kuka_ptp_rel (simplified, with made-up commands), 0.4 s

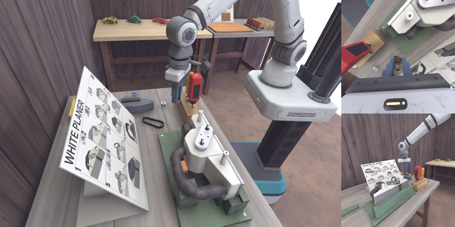R joints -30 36 86 0 58 54, 581 297 168, 0 0 -100, 42 91 0, 21. Torso joints 519. Base. Camera 620 842 537, -3 -78 -63, -100 0 4

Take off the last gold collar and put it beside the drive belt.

PTP_REL {A1 5.28, A2 3.13, A3 3.11, A4 0.23, A5 -6.20, A6 6.12}
GRIP(0.0)
